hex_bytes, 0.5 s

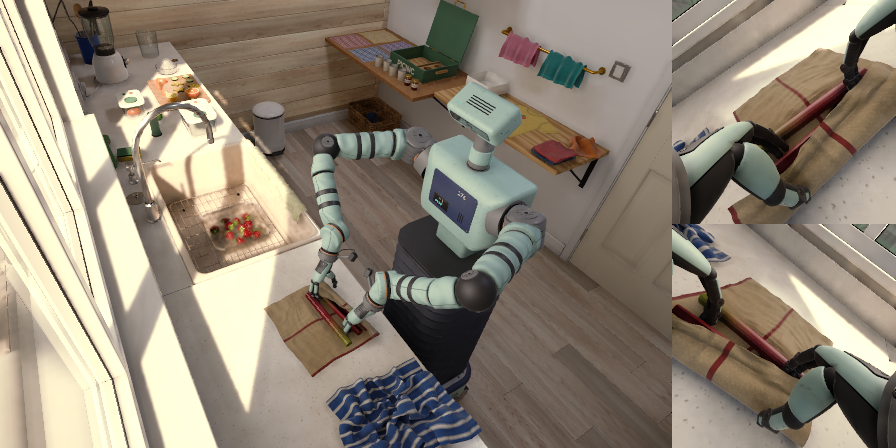R 32 1123 918, 29 96 -3, -77 22 -59, 51, tips 13 8 105, 17 71 105, 3 72 106. L 122 1130 805, 6 95 31, 77 -24 59, 50, tips 13 -8 105, 18 -71 106, 4 -70 105. Base. Camera 2063, 4 67 74, 100 -6 0

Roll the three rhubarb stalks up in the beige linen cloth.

8008127F78008008005DF8008008008008008008008008007FF7E97E88008008005FA8008008008008008007F97F4800800800800
